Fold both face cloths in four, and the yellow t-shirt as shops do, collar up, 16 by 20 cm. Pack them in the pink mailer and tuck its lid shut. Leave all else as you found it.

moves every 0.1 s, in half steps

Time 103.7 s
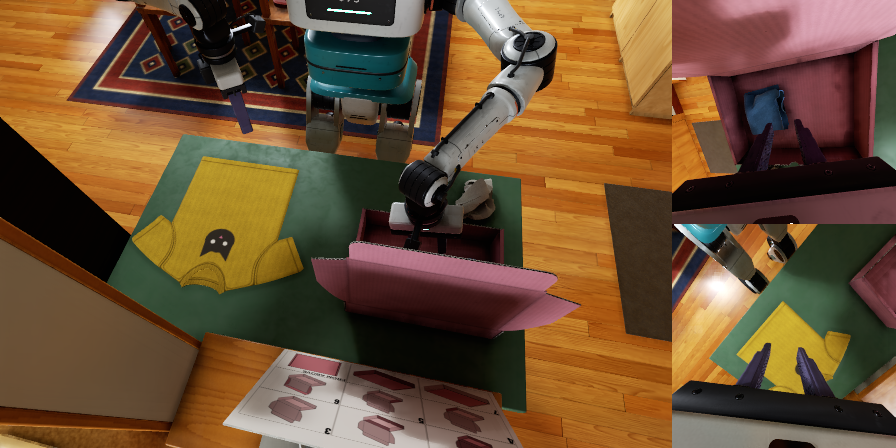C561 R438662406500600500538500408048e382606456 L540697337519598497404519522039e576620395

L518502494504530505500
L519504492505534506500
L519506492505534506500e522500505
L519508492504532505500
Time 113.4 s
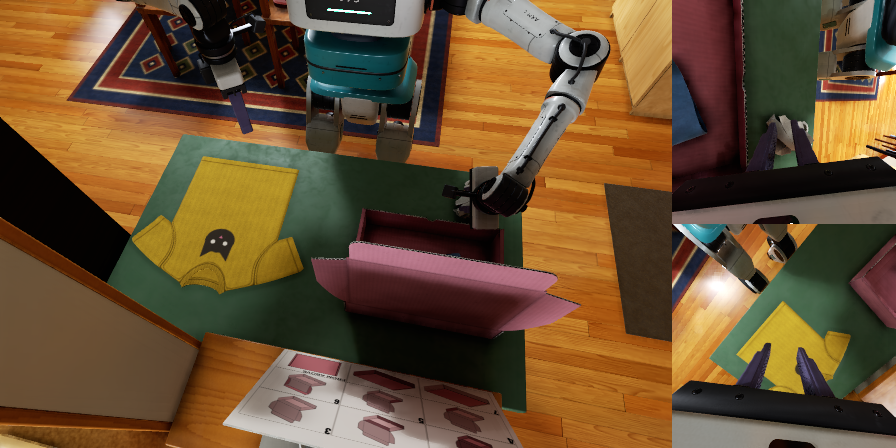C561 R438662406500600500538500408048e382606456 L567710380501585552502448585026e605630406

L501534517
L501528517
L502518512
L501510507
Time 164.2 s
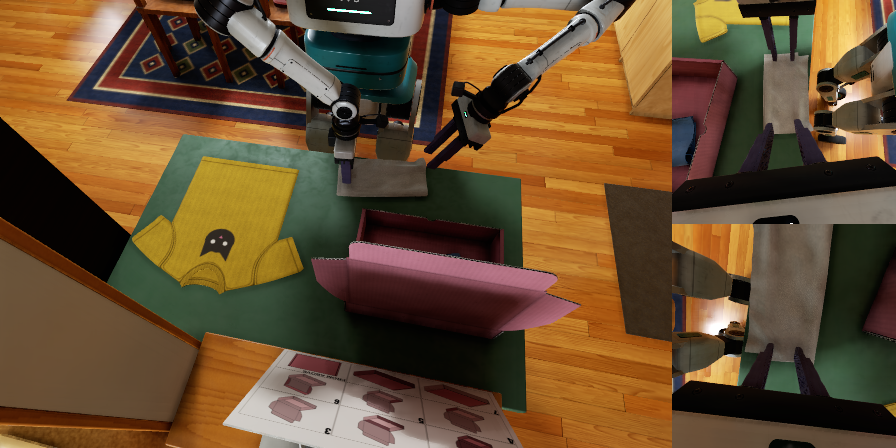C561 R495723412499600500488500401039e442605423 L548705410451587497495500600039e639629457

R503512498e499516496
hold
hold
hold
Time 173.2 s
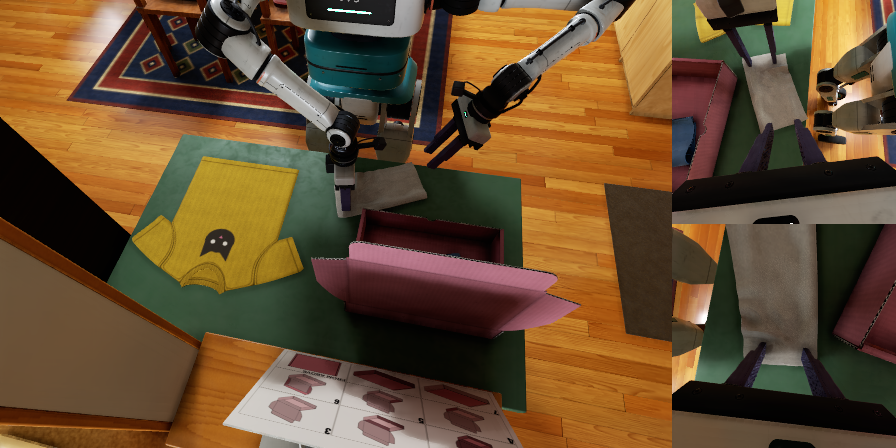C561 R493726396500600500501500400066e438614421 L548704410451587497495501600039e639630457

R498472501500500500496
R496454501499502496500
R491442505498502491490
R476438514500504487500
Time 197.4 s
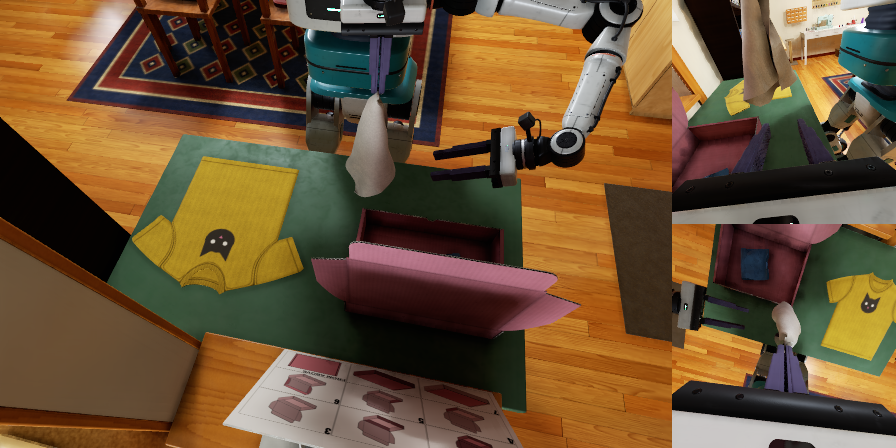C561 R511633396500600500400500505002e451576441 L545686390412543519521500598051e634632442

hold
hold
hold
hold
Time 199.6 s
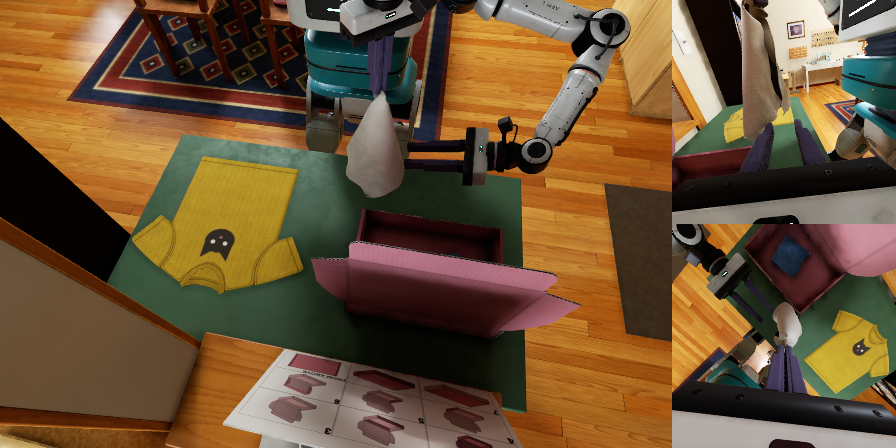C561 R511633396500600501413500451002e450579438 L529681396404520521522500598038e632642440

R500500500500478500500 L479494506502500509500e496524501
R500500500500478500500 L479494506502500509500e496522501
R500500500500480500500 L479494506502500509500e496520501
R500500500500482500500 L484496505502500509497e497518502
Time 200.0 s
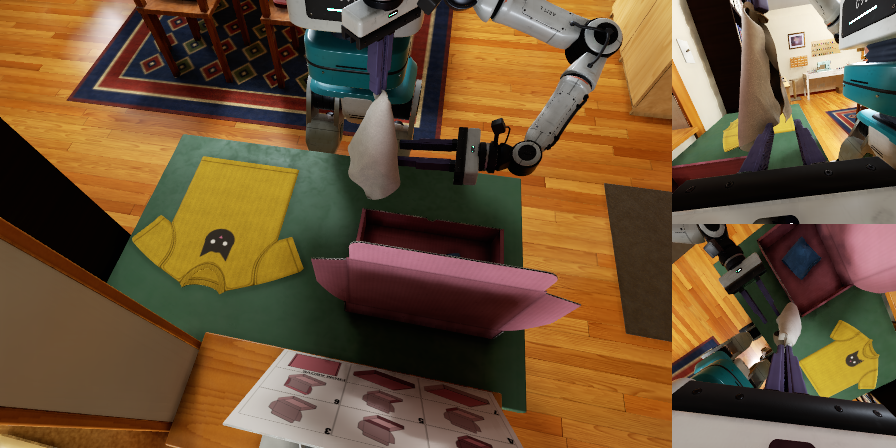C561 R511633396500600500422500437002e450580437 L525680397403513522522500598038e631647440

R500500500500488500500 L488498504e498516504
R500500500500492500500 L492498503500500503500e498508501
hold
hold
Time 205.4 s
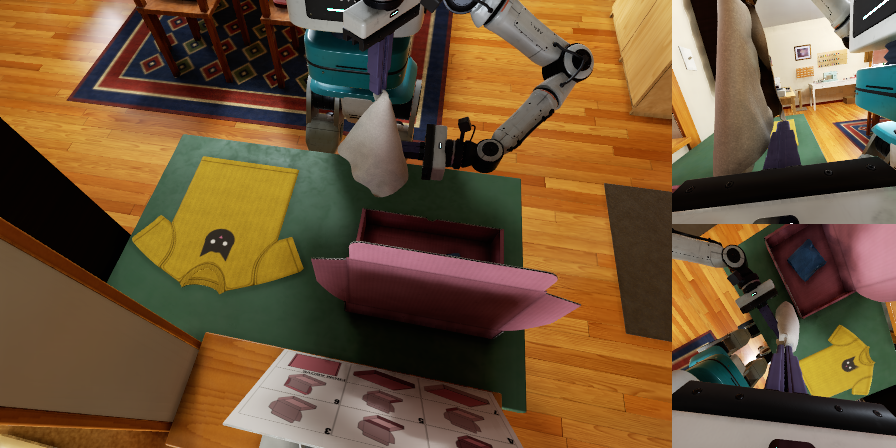C561 R511633396500600501426500432002e449580437 L508682402402505518518500598000e626663443

hold
hold
hold
hold
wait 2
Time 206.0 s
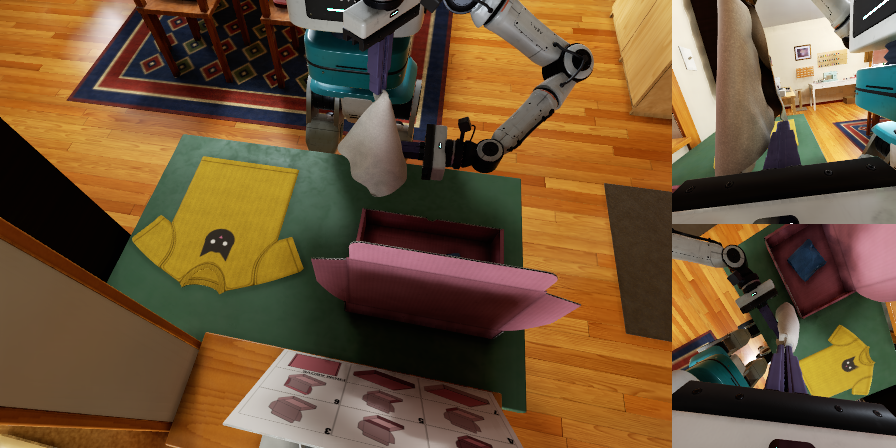C561 R511633396500600501426500432002e449580437 L508682402402505518518500598000e626663443

L512502498500500500510e502504509
R500498500 L526504494500500503511e502510519
R500496500 L544506491e503514526
R500494500 L553506489501500504518e503514526
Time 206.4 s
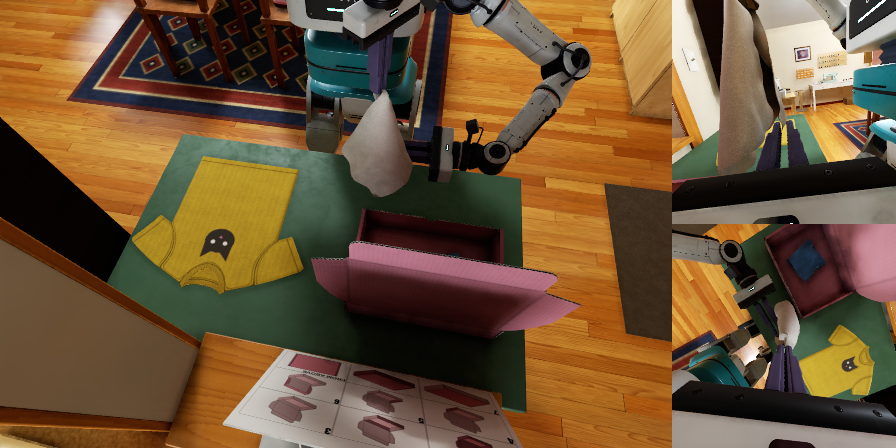C561 R511633396500600501426500432002e449580437 L514682401402504517517500598011e627664446

R500490500 L548506490501502504500e500516523
R500488500 L537502491501502507505e495520519
R500486500 L522498495502500512500e485534520
R501482502 L512492498504500518504e476546521
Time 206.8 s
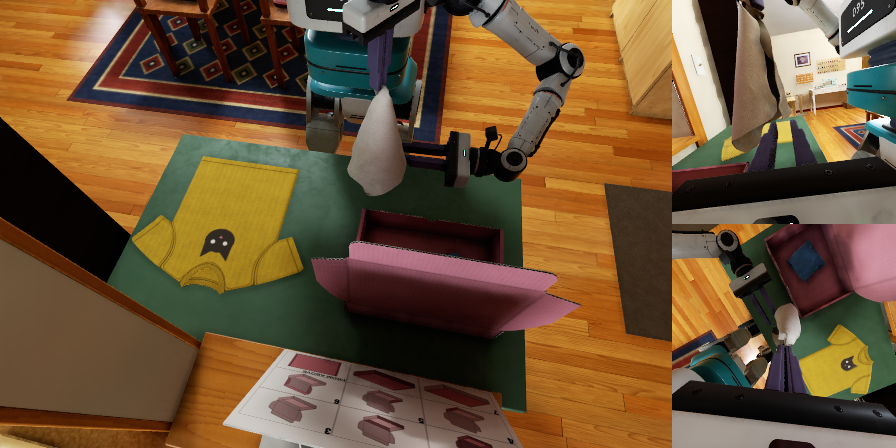C561 R511630396500600501427500432002e450579437 L522683399402498518518500598024e626669451

R500476500 L506484498505500522500e469552519
R500472500 L503474498504500525503e466550519
R500470500 L502470499503500523500e467546516
R500472500 L503470500503500520500e470540516
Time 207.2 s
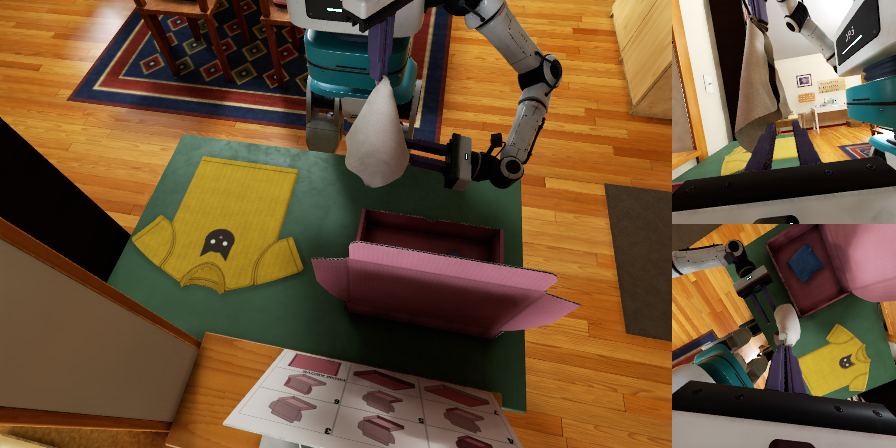C561 R511624396500600501427500432002e453578439 L523678399403481518518500598031e619680455

R500482500e512486516 L502480499e480524511
Re510478523 L500492500501500504500e492508503
Re510478523
Re510480523
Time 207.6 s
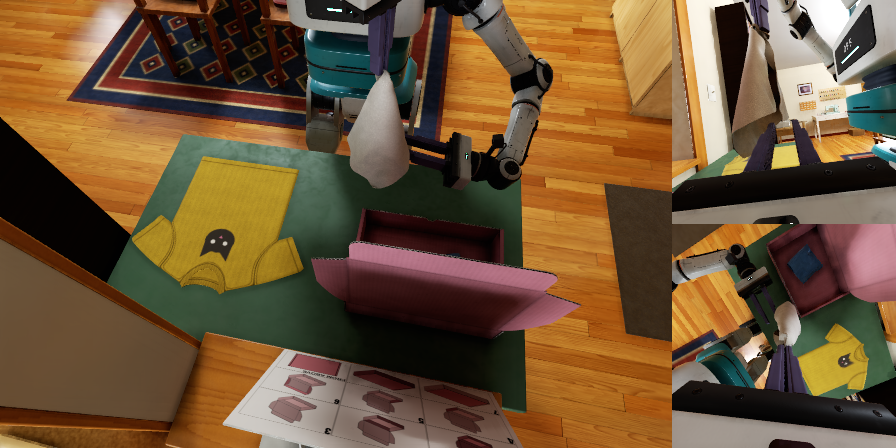C561 R511622396500600501427500432002e455574442 L523675399405475517518500598031e616683457

R500496500 L500498500501500502500
R500492500e507492509 L500492500501500504500e490512503
R500492500e506496508 L499490498501500504500e488514504
R500496500
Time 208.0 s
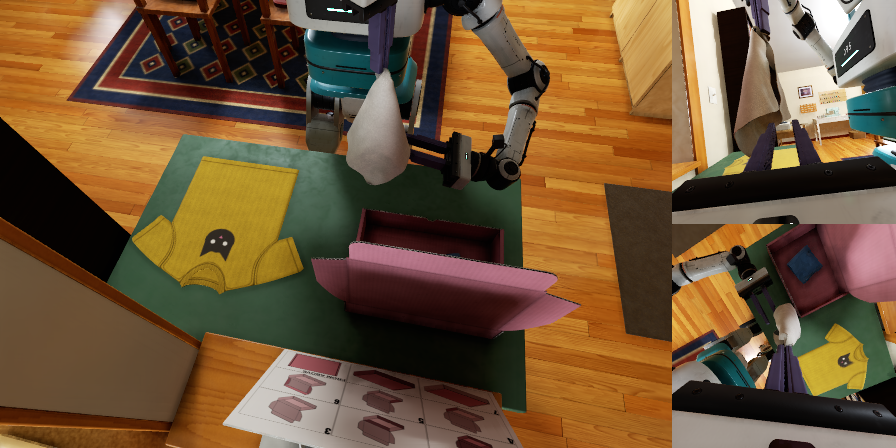C561 R511621397500600501426500432002e457572445 L523674399405473517518500598031e615685457

hold
L500500500
hold
hold
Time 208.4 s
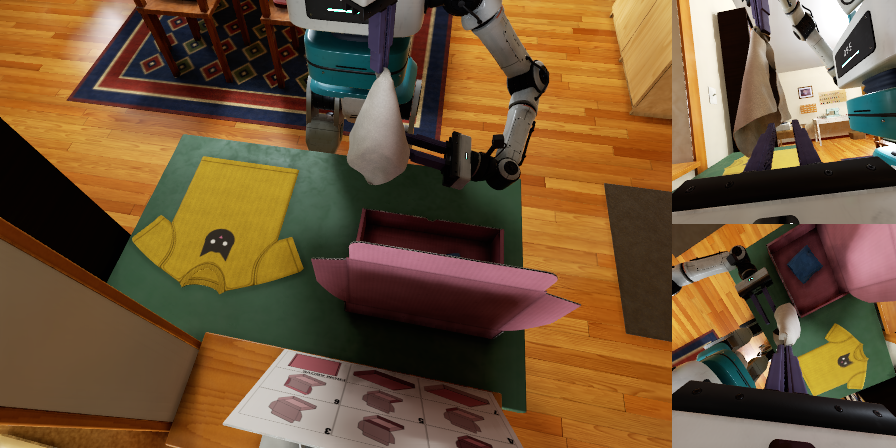C561 R511621396500600501426500432002e457572445 L523674399405473517518500598031e615685457

hold
hold
hold
hold
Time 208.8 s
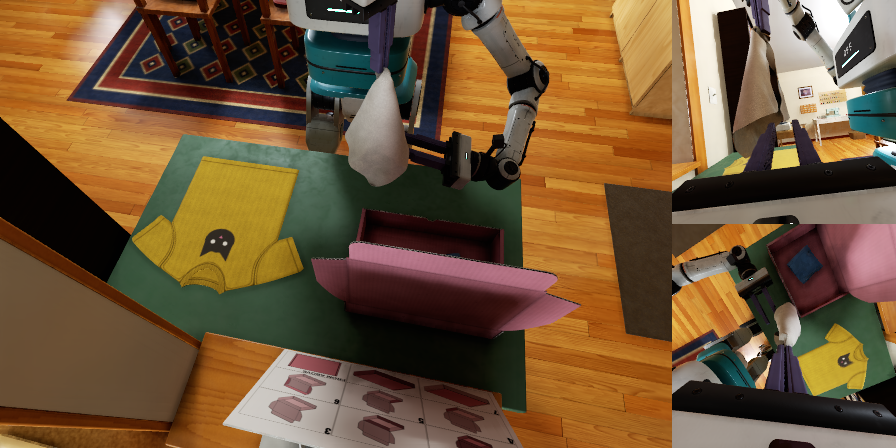C561 R511621396500600501426500432002e457572445 L523674399405473517518500598031e615685457

hold
hold
hold
hold
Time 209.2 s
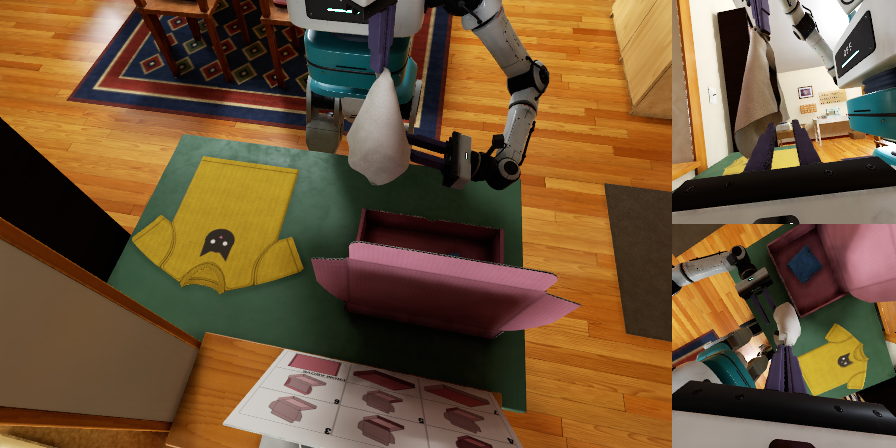C561 R511621396500600501426500432002e457572445 L523674399405473517518500598031e615685457

hold
hold
hold
hold
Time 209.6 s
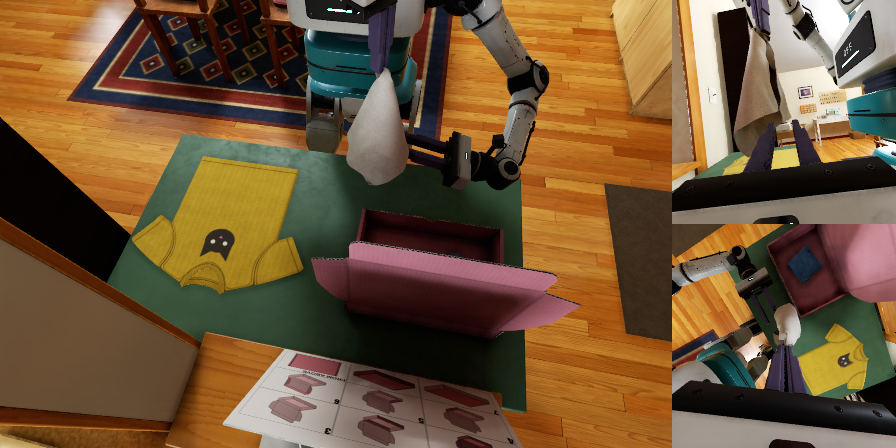C561 R511621396500600501426500432002e457572445 L523674399405473517518500598031e615685457

hold
hold
hold
hold
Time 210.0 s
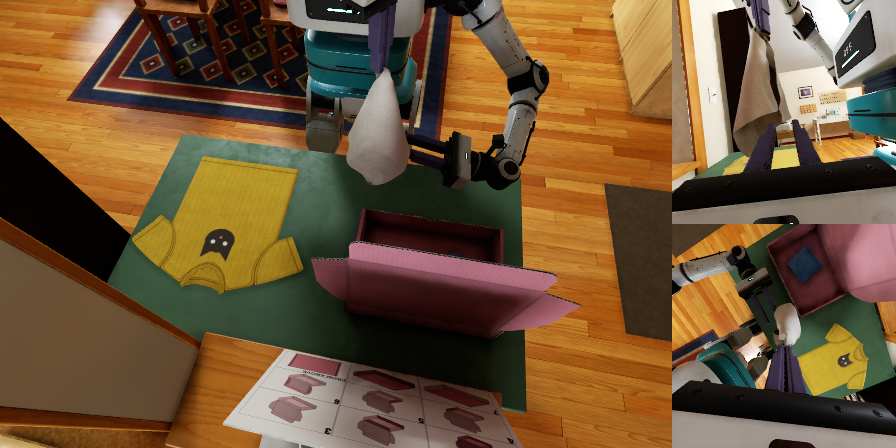C561 R511621396500600501426500432002e457572445 L523674399405473517518500598031e615685457

hold
hold
hold
hold
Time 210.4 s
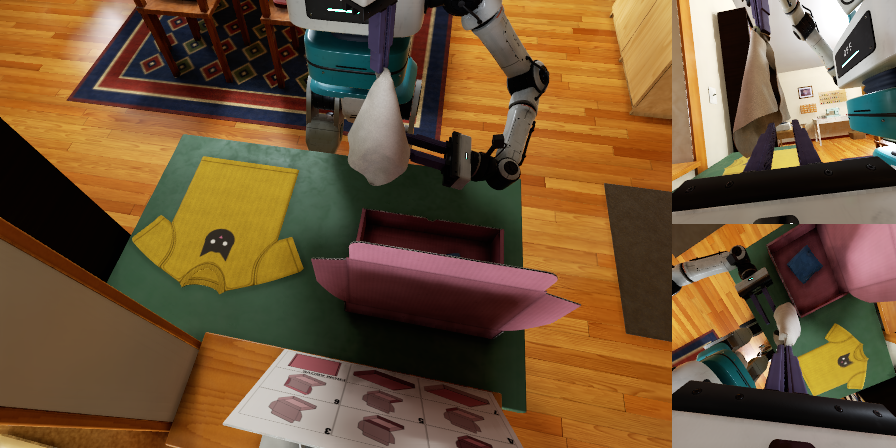C561 R511621396500600501426500432002e457572445 L523674399405473517518500598031e615685457

hold
hold
hold
hold
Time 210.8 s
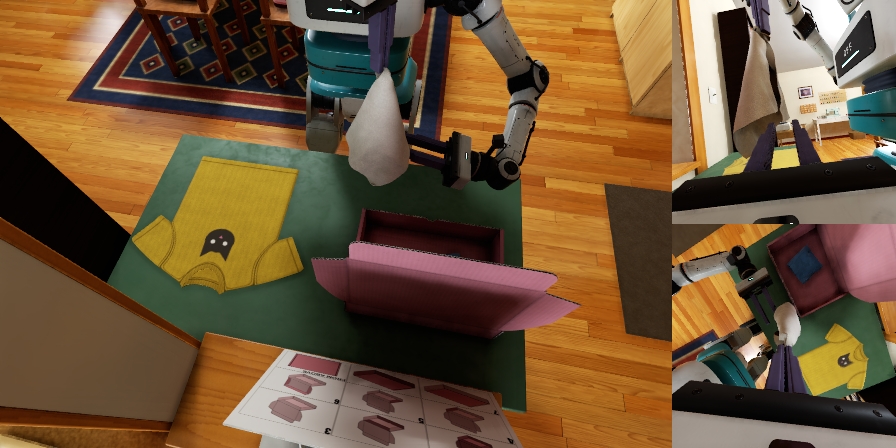C561 R511621396500600501426500432002e457572445 L523674399405473517518500598031e615685457

L499500498500504500500
L498500497500508500500e484512487
L495498497500512500500e475516479
L493496495500516500500
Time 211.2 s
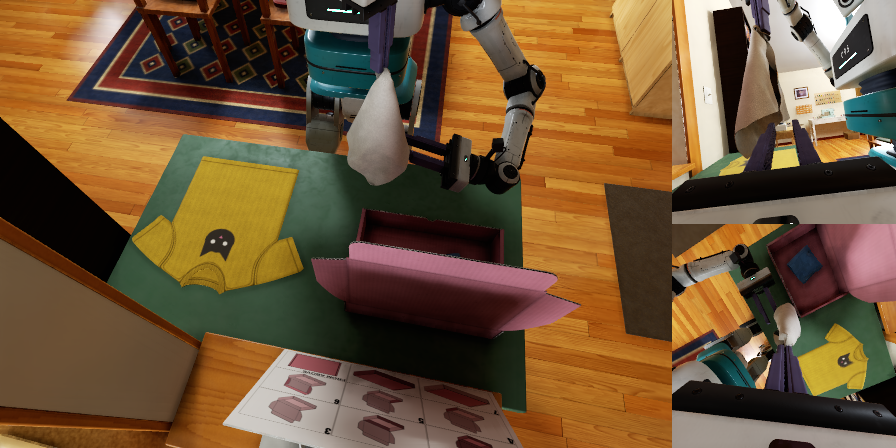C561 R511621396500600501426500432002e457573445 L523674399406473522523500597031e612687454

L492496496500518500500
L490496497500518500500
L487494500501518502500
L486494501500516500500
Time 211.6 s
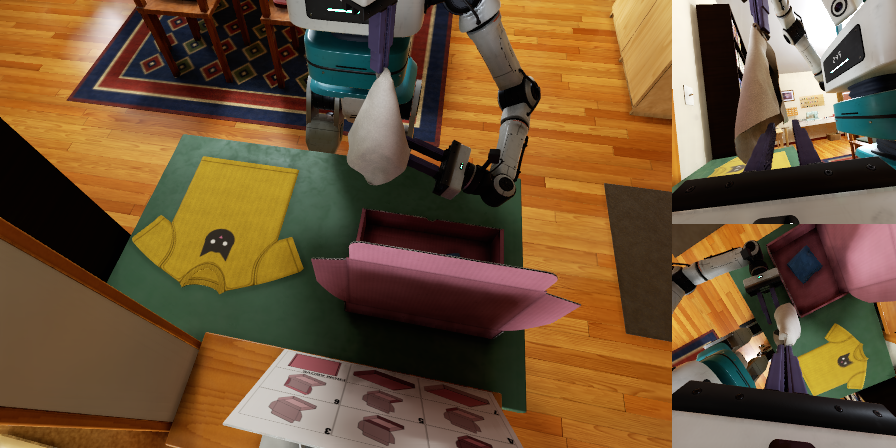C561 R511621396500600500426500432002e457572445 L521673398411472535536500593031e607687445

L486496501500510500500
L484496502500506500500
L482494506
L481492508
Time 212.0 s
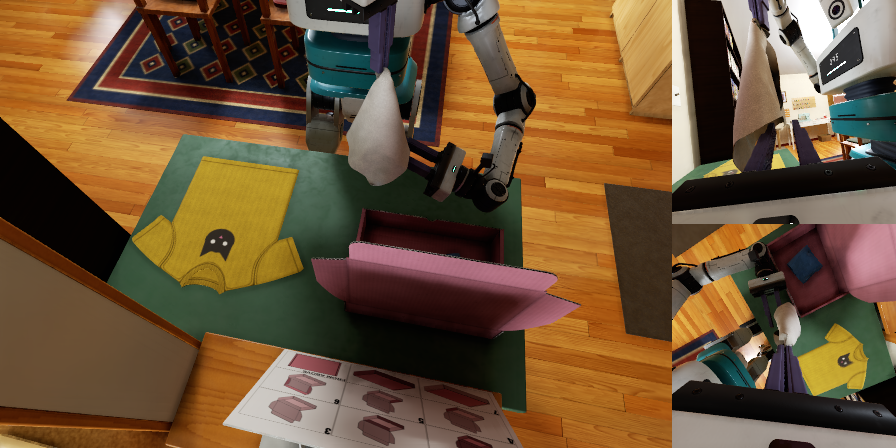C561 R511621396500600501426500432002e457572445 L517672399413472540542500591031e604688442

L477492510
L476494511
L476494511
L479494512
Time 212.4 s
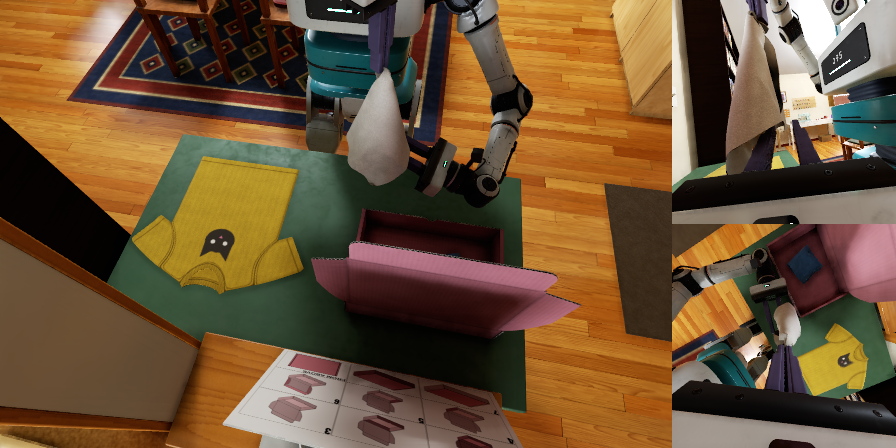C561 R511621396500600501426500432002e457572445 L512670401413472540542500591031e602689443

L483494508
L489496506
hold
hold
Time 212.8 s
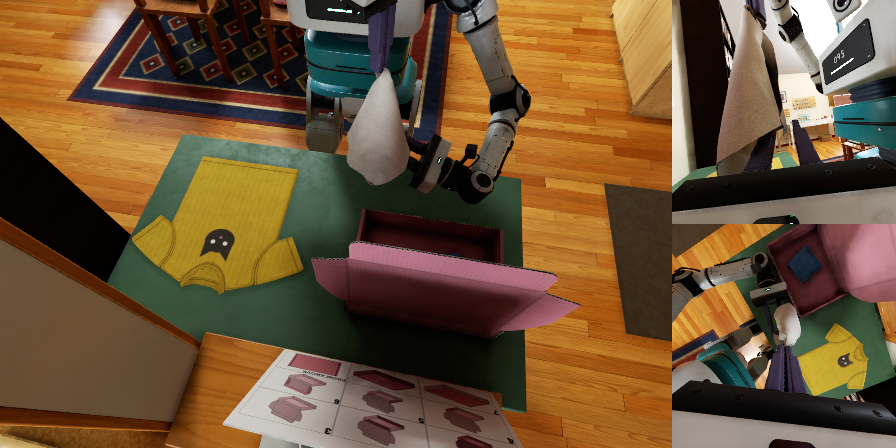C561 R511621396500600501426500432002e457572445 L509669403413472540541500591031e602690443

L500500500
hold
L500500500500500500492
hold
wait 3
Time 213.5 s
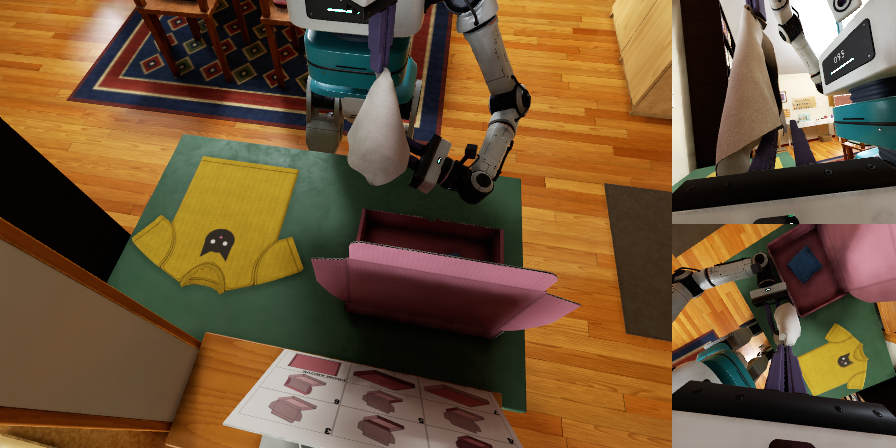C561 R511621396500600501426500432002e457572445 L509669403413472540541500591023e602690443

hold
L500500500500500500491
hold
L500500500500500500486
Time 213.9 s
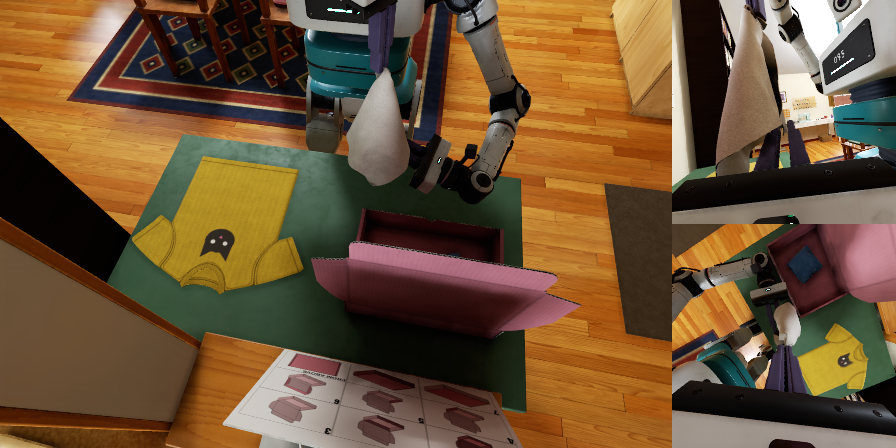C561 R511621396500600501426500432002e457572445 L509669403413472540541500591004e602690443

hold
hold
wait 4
R498502501500504500500 L503502498499500498500
R497504500500510500500 L508504497498498494500
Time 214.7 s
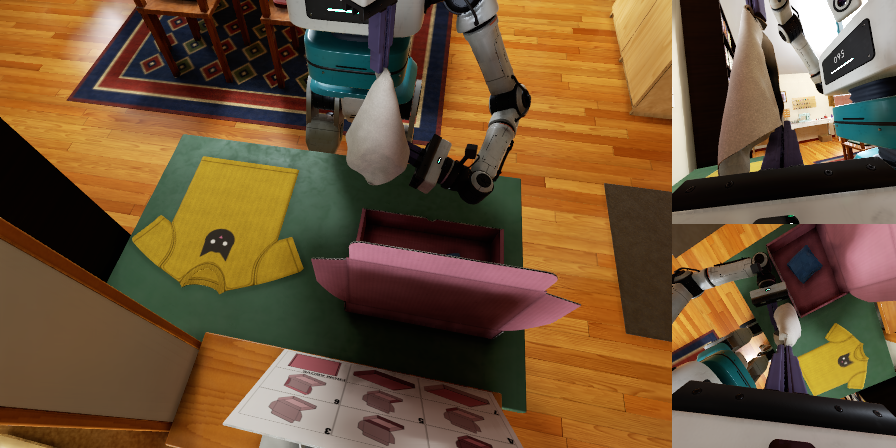C561 R511621397500600501426500433002e457572445 L510669402412473540542500591002e602690443

R494508499500518500500 L512506496496498488500
R493512501499526498500 L515508493493498485500
R493512501499528498500 L518508491492498483500
R491512502500528500500 L519508492492498483500
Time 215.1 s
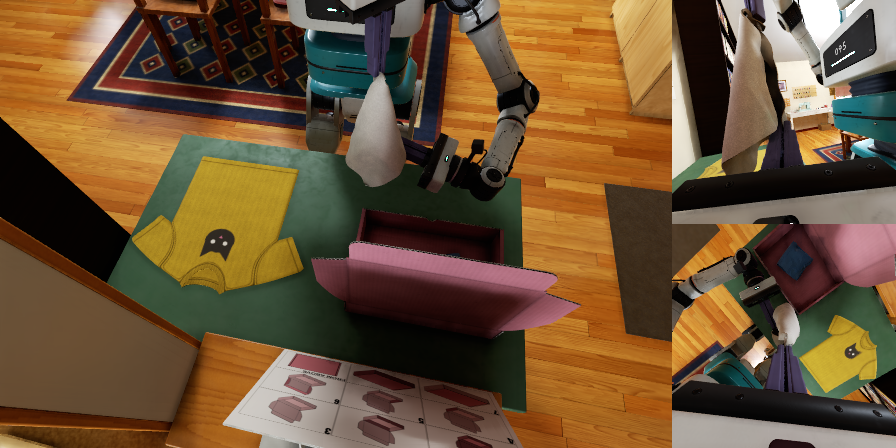C561 R510623396500600500417500445002e455571446 L512671401410482539540500592002e606686442

R491514502500528500500 L518508494492498483500
R493512501500530500500 L518506494493498485500e529472495
R493512501500530500500 L518506494495498484500e529470495
R494514502500528500500 L518506494494498482500
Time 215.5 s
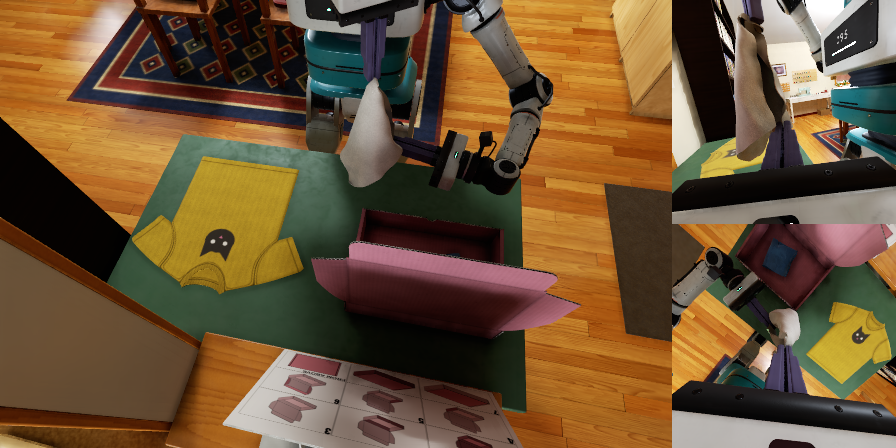C561 R508625397500600500406500465002e453570447 L516672400408495538539500592002e612680441

R491512502500528500500 L519506492492496483500
R490512500500528500500 L518508494493496485500
R493512501500528500500 L518508494495498484500
R494514502500530500500 L518506494494498482500
